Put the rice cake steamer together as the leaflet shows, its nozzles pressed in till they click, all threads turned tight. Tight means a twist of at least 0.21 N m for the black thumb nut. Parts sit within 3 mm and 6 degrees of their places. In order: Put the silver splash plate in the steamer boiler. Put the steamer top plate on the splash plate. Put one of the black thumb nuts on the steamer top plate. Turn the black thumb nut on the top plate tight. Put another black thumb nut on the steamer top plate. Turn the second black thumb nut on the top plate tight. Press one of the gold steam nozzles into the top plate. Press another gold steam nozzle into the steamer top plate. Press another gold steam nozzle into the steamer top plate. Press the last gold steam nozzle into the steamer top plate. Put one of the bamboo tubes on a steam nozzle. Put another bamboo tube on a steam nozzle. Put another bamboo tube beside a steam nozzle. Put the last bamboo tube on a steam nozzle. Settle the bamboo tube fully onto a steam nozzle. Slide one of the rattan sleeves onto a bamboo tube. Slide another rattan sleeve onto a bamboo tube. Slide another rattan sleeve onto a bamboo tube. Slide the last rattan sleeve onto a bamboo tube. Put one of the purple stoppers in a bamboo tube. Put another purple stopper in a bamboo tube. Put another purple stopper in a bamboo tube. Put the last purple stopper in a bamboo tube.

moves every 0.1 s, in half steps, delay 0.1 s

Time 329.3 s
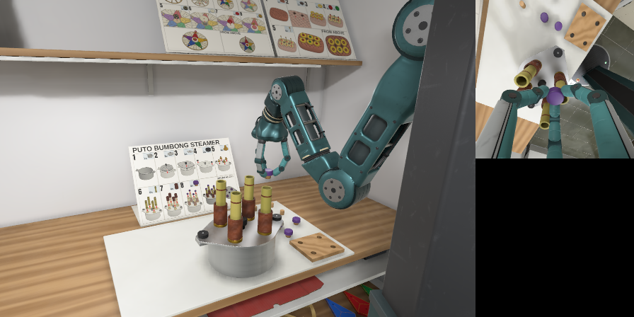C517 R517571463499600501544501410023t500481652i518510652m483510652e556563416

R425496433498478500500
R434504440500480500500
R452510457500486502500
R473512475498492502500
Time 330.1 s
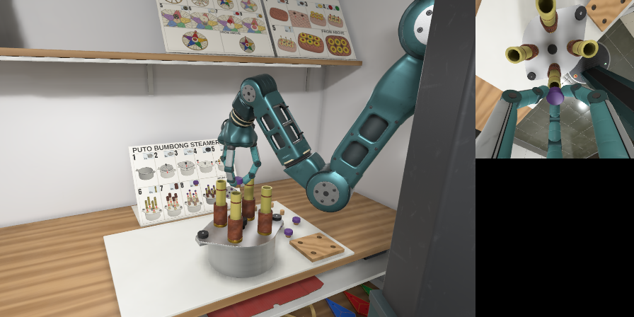C517 R498571445500600500561500421023t500481652i518510652m483510652e548562410

hold
hold
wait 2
R498504500
R496508500
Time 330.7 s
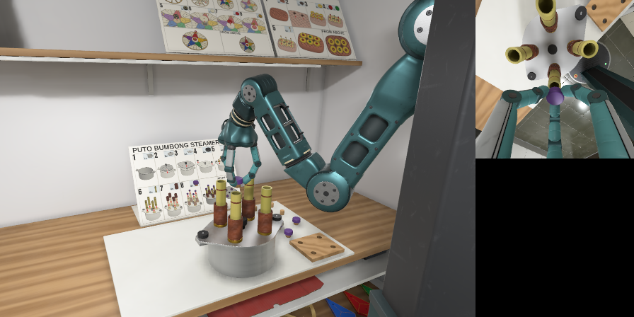C517 R498571445500600500561500421023t500481652i518510652m483510652e548562410

R498512498
R500516498
R500518500
R500516500i487491493m513491492
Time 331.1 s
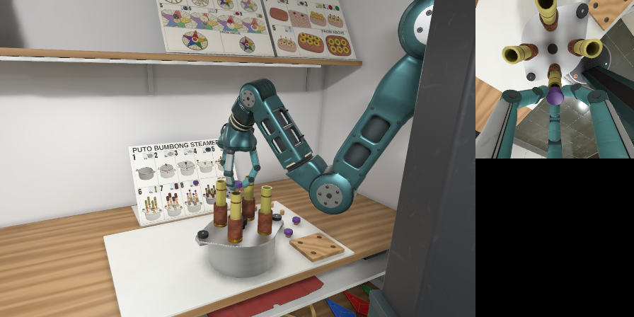C517 R497574445500600500561500421023t500481652i518510652m483510652e550563409

R500516500i487491493m513491492
R500516502i487491493m514491492
R500514502i487491493m514491493
R500510500i486491492m514490492
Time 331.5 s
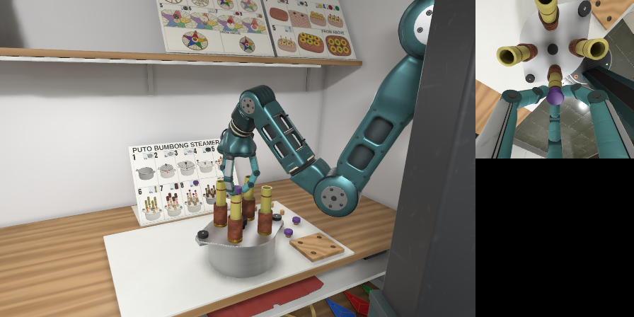C517 R497578445500600500561500421023t500481652i518510652m483510651e552564408

R500506500i486490492m514490492
Ri486490492m514490492
Ri486490492m514490492
Rt500512495i486490492m515490492
Rt500509496i489493494m511492494
Rt500503499i496497499m504497499
Rt500499500i501500500m499500500
Rt500499500m499501500
Rt500498500i501501500m498501500
Rt500498500i502501500m498501500
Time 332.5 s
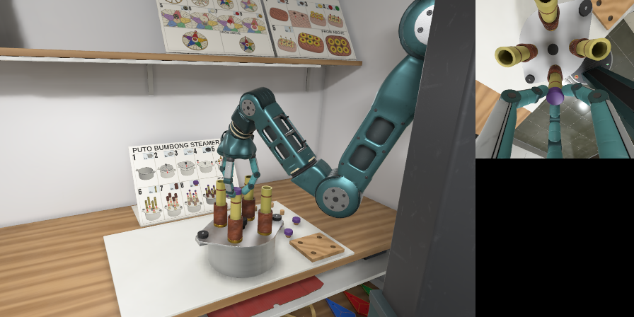C517 R497579445499600500561500421026t500479652i519511652m481511652e552564407

R500500500t500493500i505503500m495503500
Rt500493500i506504500m495503500
Ri504502500
Rm497502500
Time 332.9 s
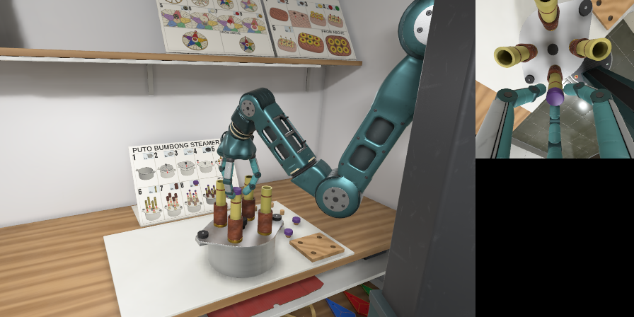C517 R497579445500600500561500421037t500473652i523513652m477513652e553564407

hold
hold
R500496500
R504484504
R509468513500502500500
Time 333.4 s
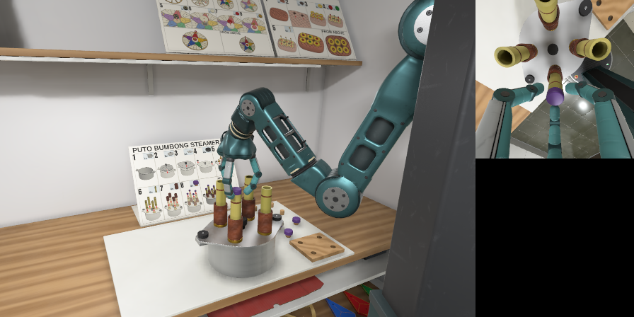C517 R497578445500600500561500421042t500471652i525514652m475515652e552564408

R521454532500508500500
R534446554500514500500
R544450573500518500500
R551464582500522500500
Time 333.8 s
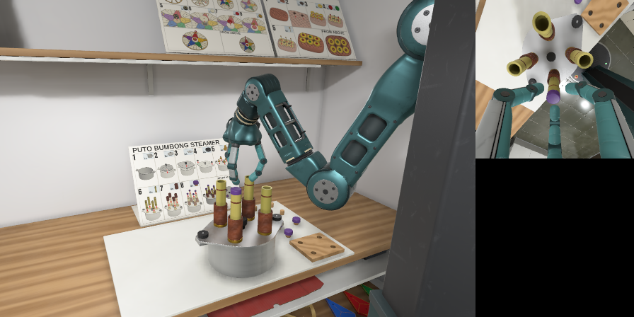C517 R502569451499600500556500417042t500471652i525514652m474515652e549561413

R553490584500522498500
R551516582500520498500
R550540580502520500500
R550558576502522500500
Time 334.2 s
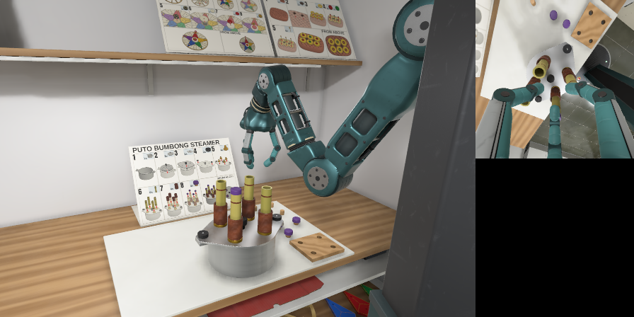C517 R513567470500600499542500409042t500471652i525514652m474515652e550559423

R547568571502520498500
R543574567502518500500
R538584560502516500500
R533592552502514500500
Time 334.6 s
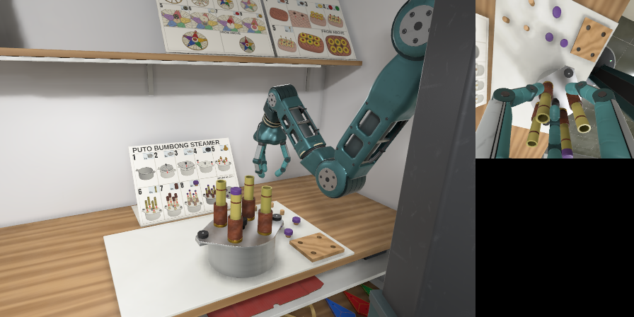C517 R523581486500600499528500404042t500471652i525514652m474515652e558561424

R527598545502512500500
R527600543502512500500
R527600543502510500500
R525598543502510500500
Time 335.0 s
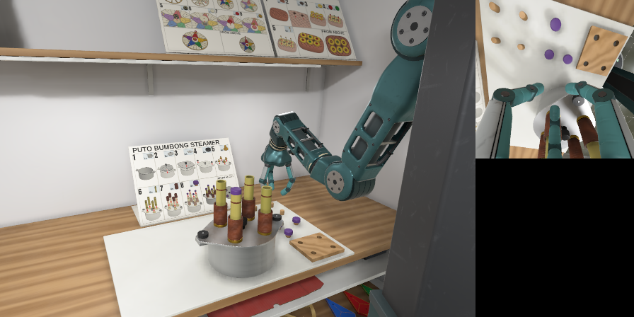C517 R530601496500600499519499402042t500471652i525514652m474515652e563562424

R524596541502510500500
R520590534504510500500
R514568524504506500500
R507542511502502500500
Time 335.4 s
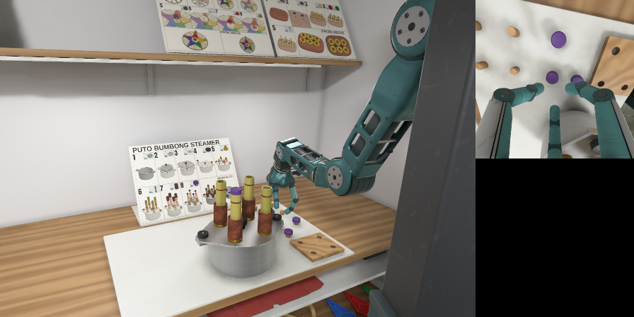C517 R536622505500600499511499401042t500471652i525514652m474515652e564561428

R502520504
hold
hold
hold
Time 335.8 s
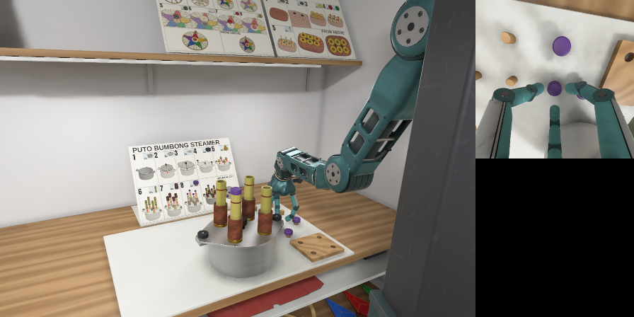C517 R537628507500600500510500400042t500471652i525514652m474515652e564560429

hold
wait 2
R498506498
R498514498
R498522500
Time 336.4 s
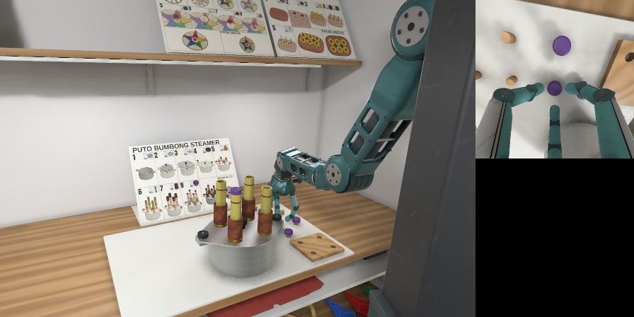C517 R537628507500600500510500401042t500471652i525514652m474515652e564560429

R498528502
R500526500
R500518500
R500508500
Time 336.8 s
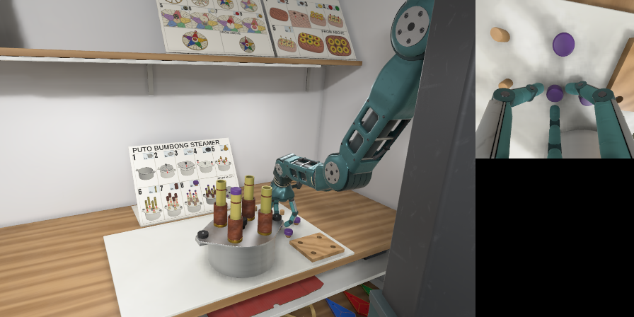C517 R536634507500600500510500401042t500471652i525514652m474515652e563559430

hold
hold
Rt500505500i496498500m504498500
Rt500509500i492495500m509495500
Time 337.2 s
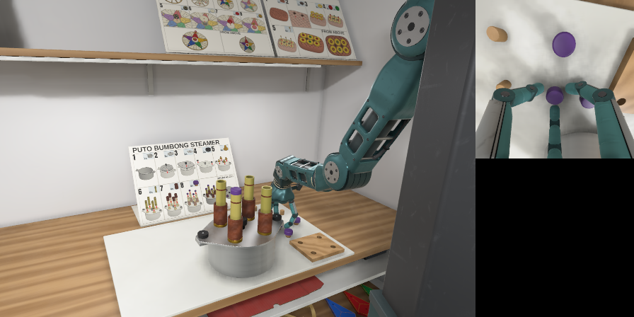C517 R536635507500600500510500401042t500471652i525514652m474515652e563559431

Rt500506498i493496497m508496497
Rt500501500i500500501m500500501
Rt500502501i498499501m502499501
Rt500507498i492495497m508495497
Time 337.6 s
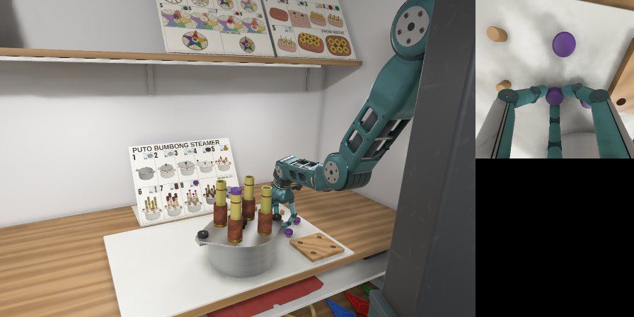C517 R536635507500600500510500401029t500477652i520511651m480512652e563559431

Rt500518492i478487488m522487488
Rt500525486i470483479m530482479
R498490500t500520489i474485483m526485483
R494474497t500519491i476486486m525486485
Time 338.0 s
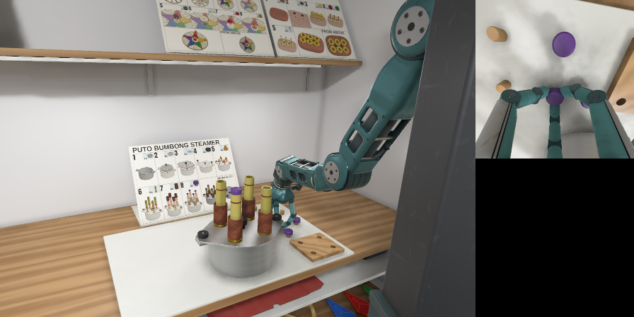C517 R536635507500600500510500401022t500481651i517510651m483510651e563559431

R483450494500496500500t500517492i478487487m523487486
R467426488500494500500i479488487m522487487
R453410487500492500500t500516492i479488487
R447406484500490500500t500515492i480489488m521488488
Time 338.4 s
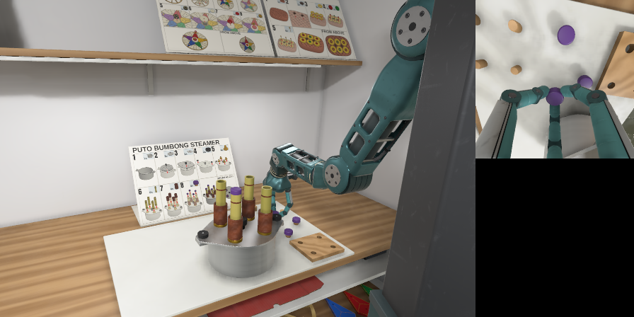C517 R531622505500600501513501401022t500481651i517510651m483510651e563560428

R445404484498488500500t500515493i481489489m520488489
R445404484498488500500t500514493m519489489
R444408482498488500500
R443410474498488500500i482490490
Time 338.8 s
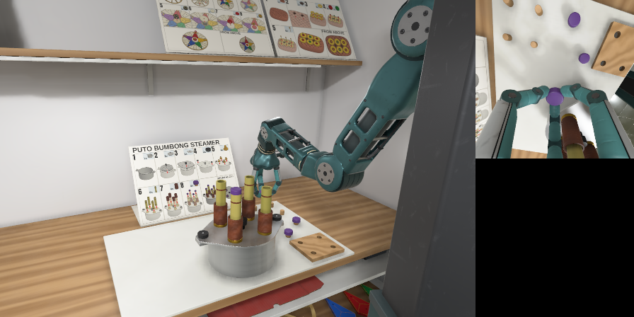C517 R519601501500600501522501402023t500481651i517510651m482510651e558559429

R442414463500486500500
R439418455500484500500
R437422449498482500500
R439428447498482500500
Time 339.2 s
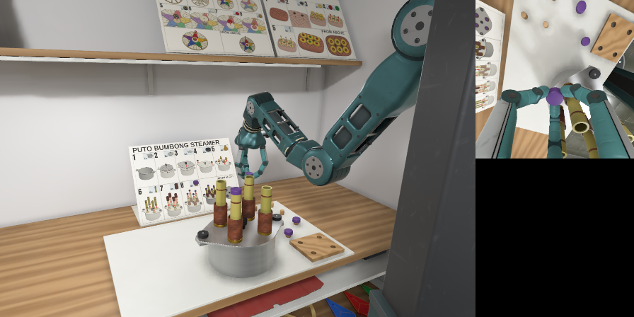C517 R506582493499600501532501405023t500481651i517510651m482510651e550556430

R440440439498482500500t500514494
R442456425498482500500
R447472418500482500500
R453488418500482500500m518489490
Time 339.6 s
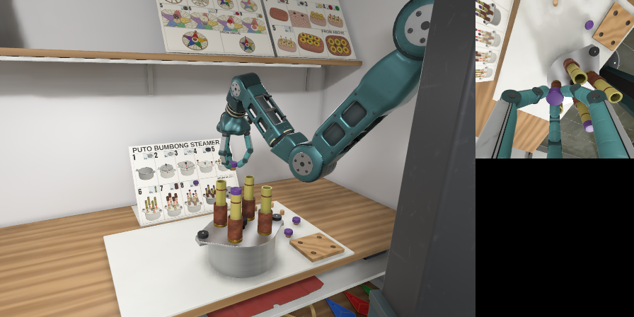C517 R493570478500600501545501411023t500481652i517510651m482510651e542553428

R465500434498486500500t500513494i483491491
R480508462498492500500i484491491m517490491
R492510485
Rt500512494i484491492
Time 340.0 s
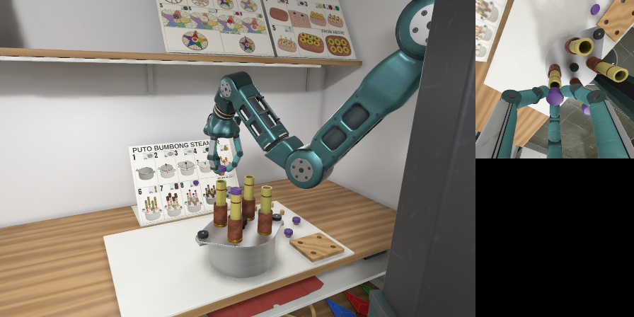C517 R486571466500600500553500415023t500481652i517510651m482510652e538554422

R500502500
Rm516490491
hold
hold
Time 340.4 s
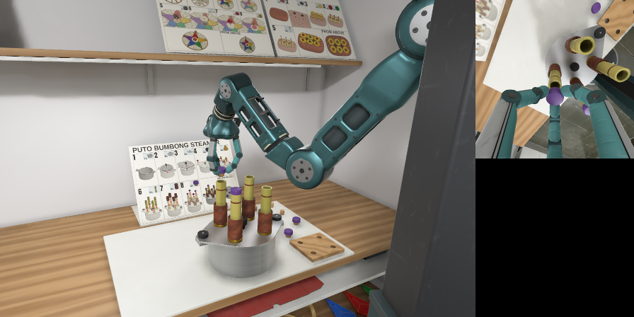C517 R486571466500600500553500415023t500481651i517510652m482510652e539554421

hold
hold
R502502502
R502506500
R502512500
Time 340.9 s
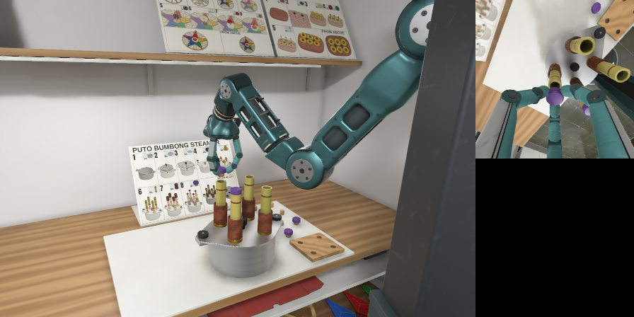C517 R486572466500600500553500415023t500481651i517510652m482510652e539554421

R500516500
R500516500
R500516500
R500516500
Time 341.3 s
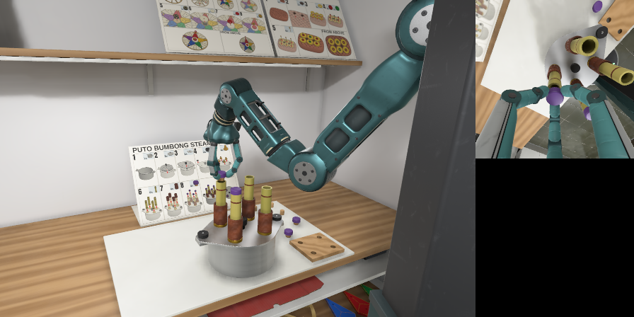C517 R486575466500600500553500415023t500481651i517510652m482510652e540555420

R500516500
R500514500
R500512500
hold
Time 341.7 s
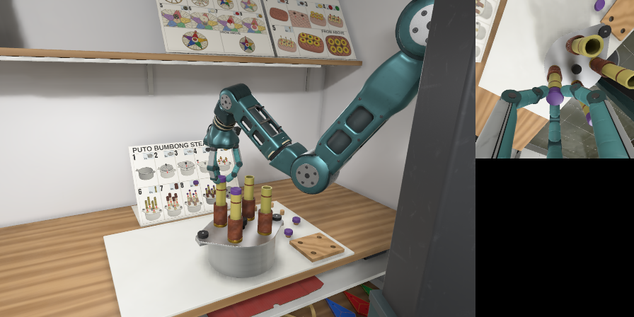C517 R486578466500600500553500415023t500481651i517510652m482510652e541556420

hold
Rt500509496i487493494m513492494
Rt500503499i496498498m504497498
Rt500499500i501500500m499500500
Rt500499500i501501500m499501500
Rt500498500i501501500m499501500
Rt500498500i502501500m498501500
Rt500494500i505503500m495503500
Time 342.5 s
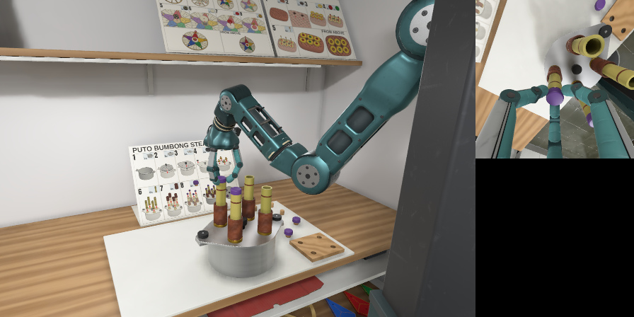C517 R486579466500600500553500415027t500479652i519511652m480511652e542556419

Rt500494500i506503500m494503500
Rt500495500
Rt500497500
hold
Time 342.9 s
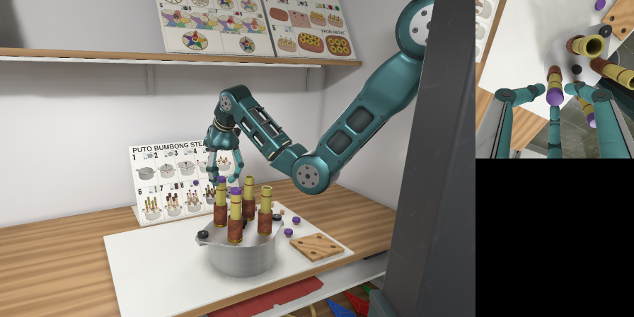C517 R486579466500600500553500415039t500472652i524514652m475514652e542556419

Rt500499501i501500501
R500496500
R504484500
R514472502500502500500
R542466505500508500500
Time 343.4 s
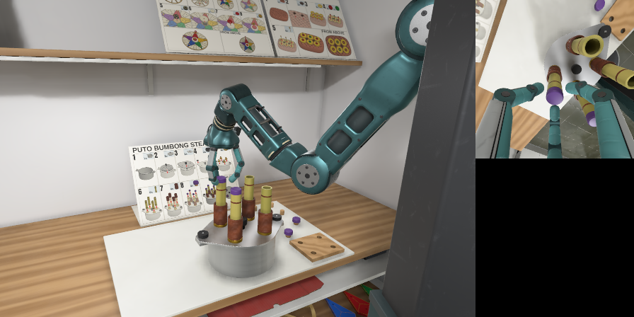C517 R487577466500600500553500415042t500471653i526515653m474515652e541556420

R572470508500514500500
R593482510500518500500
R603496513500520500500
R600518521498520498500
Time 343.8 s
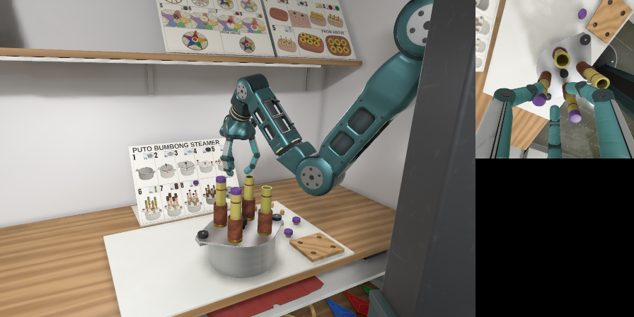C517 R500571468499600501545501411042t500471653i526515653m474515652e546558420

R591540530498520498500
R587556536500520498500
R580564539500520498500
R570574542500518500500
